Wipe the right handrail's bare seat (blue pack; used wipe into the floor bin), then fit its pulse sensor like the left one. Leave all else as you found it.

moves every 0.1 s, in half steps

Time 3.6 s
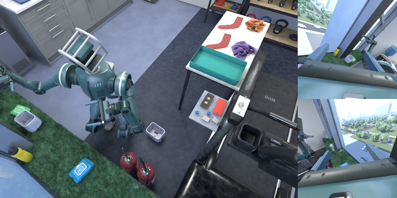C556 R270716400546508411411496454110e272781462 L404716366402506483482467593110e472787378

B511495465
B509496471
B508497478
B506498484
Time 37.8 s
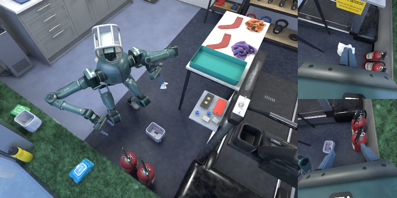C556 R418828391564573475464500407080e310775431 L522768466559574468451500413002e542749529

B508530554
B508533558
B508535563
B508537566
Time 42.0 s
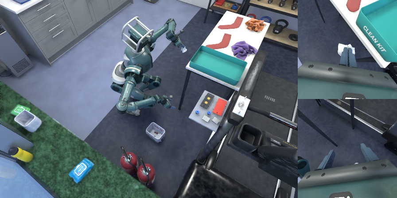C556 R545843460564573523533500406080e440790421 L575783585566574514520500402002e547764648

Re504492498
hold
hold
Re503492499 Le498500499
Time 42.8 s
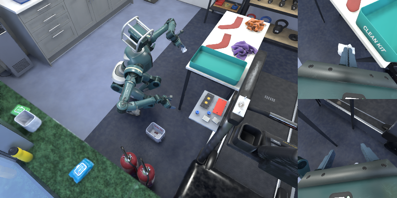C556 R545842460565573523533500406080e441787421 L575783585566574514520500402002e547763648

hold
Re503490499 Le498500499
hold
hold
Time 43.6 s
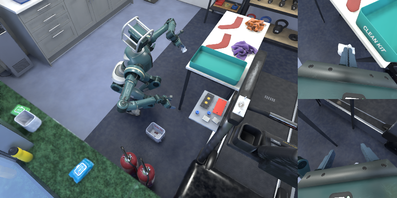C556 R545843460564573523533500406080e441784420 L575783585566574514520500402002e547763648

hold
Re504484500 Le500500500
hold
Re504484500
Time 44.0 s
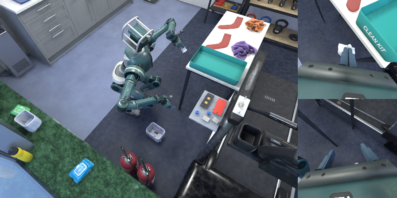C556 R544843460564573523533500406080e442782420 L575783585566574514520500402002e547763648

Re509478501
Re509476501
Re511472502
Re512468503
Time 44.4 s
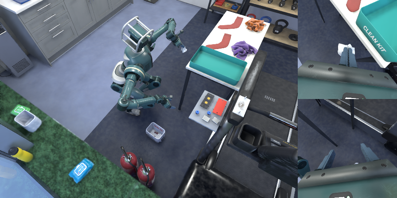C556 R545843460564573523533500406080e444777421 L575783585566574514520500402002e547763648

R500500500500500500492e514462504
R498508496500502500500e514472504
R494522487500504500500
R488544474501510503492
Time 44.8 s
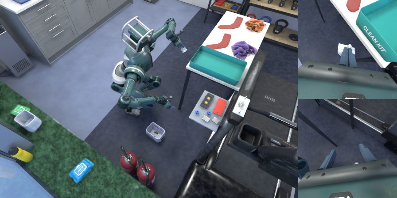C556 R544845459565573522532500405072e446771421 L575783585566574514520500402002e547763648

R483564459500516504500
R477580449500520504492
R474588447500522504500
R473592444500522504492
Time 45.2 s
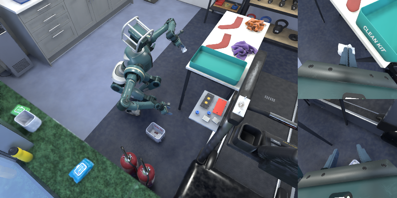C556 R539860449565575513519501402056e444779420 L575783585566574514520500402002e547763648

R473592444499522506500
R473590444499522506500
R473590444500522504500
R477574458498518503500
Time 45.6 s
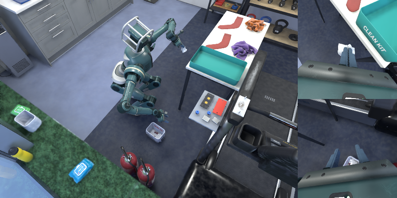C556 R533880437563578503503501400048e444788420 L575783585566574514520500402002e547763648

R482550475498514503500
R488530488499510502497
R487526490501508503500e491524504
R487526490501506503500e484532507
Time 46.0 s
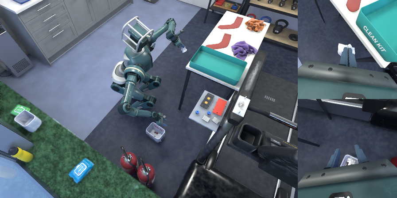C556 R531888434562579498496500400045e444794420 L575783585566574514520500402002e547763648

R482532487501508503500
R479536488501510503500
R471554494501518503500
R453578500501526505500e439598543
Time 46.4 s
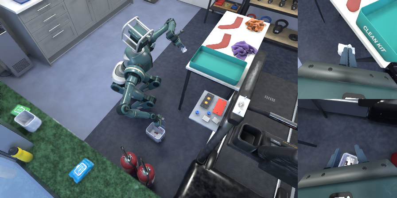C556 R526896432560580493487501401045e439803423 L575783585566574514520500402002e547763648

R441592504502530508500e425618567
R440592506502528508500e425618585
R437594508504530509500e429618606
R438592509504530509500e440612625
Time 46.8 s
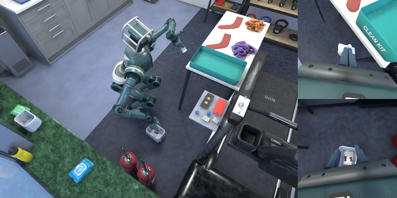C556 R513916433552584482466501406045e423827440 L575783585566574514520500402002e547763648

R440590510502530508500e455608644
R437592511503530507500e475600660
R440588510503528507500e499586661
R445582513503526507500e521572651
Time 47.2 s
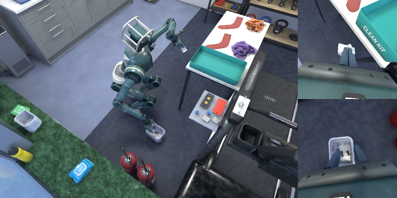C556 R501935435543587474447501415045e418848472 L574783585566574514520500402002e547763648

R459564513503520507500e531550615
R473540509501514505500e528530573
R489518503e517514538
R497506501e506506513
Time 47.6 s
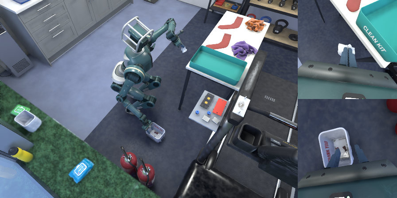C556 R494945437536589471438500422045e423855489 L575783585566574514520500402002e547763648

Re502500504
hold
hold
hold
hold
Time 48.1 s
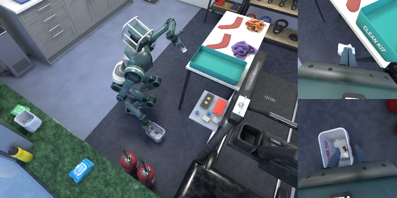C556 R494945436536588471438500422045e423855489 L575783585566574514520500402002e547763648

R501508498
R502520497
R504536498
R505550496
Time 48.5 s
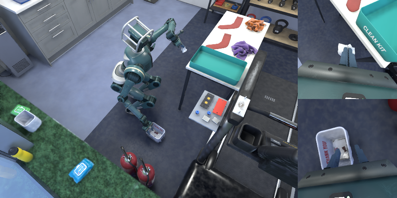C556 R495950436537588471438500422045e426857488 L575783585566574514520500402002e547763648

R508554495
R505552496
R504548498
R502544497
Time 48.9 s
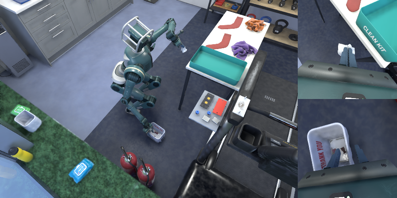C556 R496961435537588471438500422045e434859485 L575783585566574514520500402002e547763648

R502540497
R503536499e533510492
R502528501e528508496
R502518501
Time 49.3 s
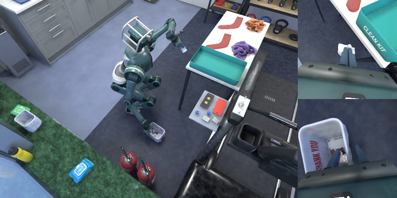C556 R496968435536588471438500422045e441861482 L575783585566574514520500402002e547763648

R500508500
hold
hold
hold
R500500500500500500493
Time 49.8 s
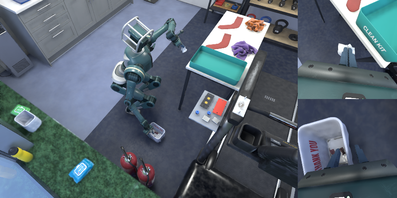C556 R496969435537588471438500422045e442861482 L575783585566574514520500402002e547763648

hold
hold
R500500500500500500493
hold
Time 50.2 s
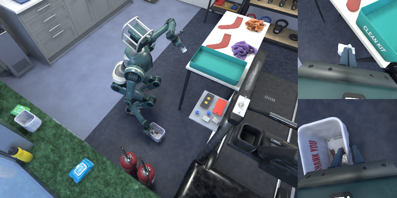C556 R496969435537588471438500422031e442861482 L575783585566574514520500402002e547763648

R500500500500500500493
hold
R500500500500500500493
hold
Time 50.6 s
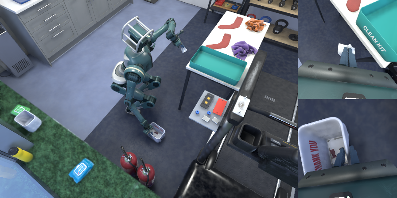C556 R496969435537588471438500422017e442861482 L575783585566574514520500402002e547763648

R500500500500500500493
hold
R500500500500500500497
hold
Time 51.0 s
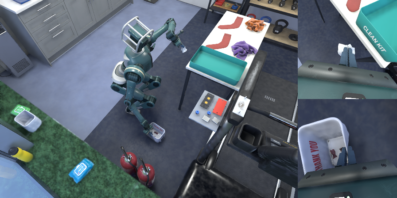C556 R496969435537588471438500422006e442861482 L575783585566574514520500402002e547763648

R500500500500500500497
hold
hold
R497500498499500502504
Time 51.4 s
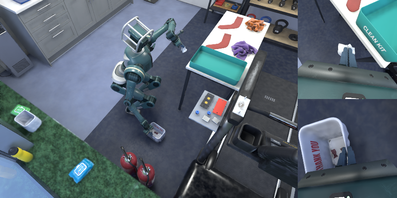C556 R496968435538588472438502422005e441861481 L574783585566574514520500402002e547763648

R497494498
R498480496
R497462493
R493442489
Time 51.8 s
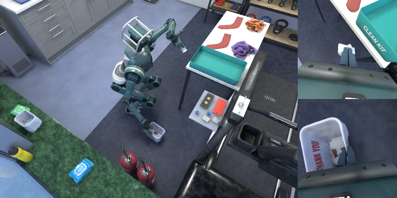C556 R496963434536589471438500422005e438861484 L575783585566574514520500402002e547763648

R482424480
R474410470
R469406462
R467402461
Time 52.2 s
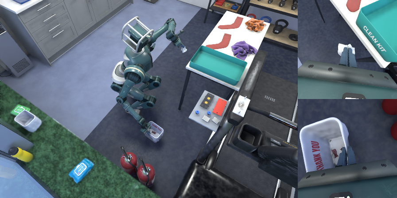C556 R490944427536589471438500422005e423855484 L575783585566574514520500402002e547763648

R469400467498496499500
R469396474498492499500
R470394484501488498500
R471392490501484498500
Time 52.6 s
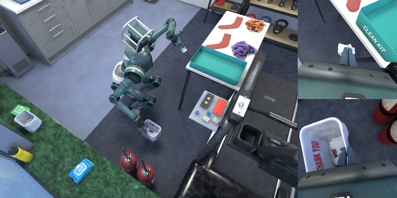C556 R483922423538588473443500418005e409844479 L575783585566574514520500402002e547763648

R471392494500482500500
R473396498500482500500e445428478
R475400499501484498500e460450504
R479414496501486498500e477476523
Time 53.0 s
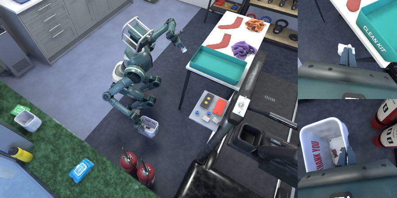C556 R477900422541588478453500411005e397830476 L575783585566574514520500402002e547763648

R483438497501490498500e491496527
R489466498500494500500e498502520
R496486500e499504509
hold
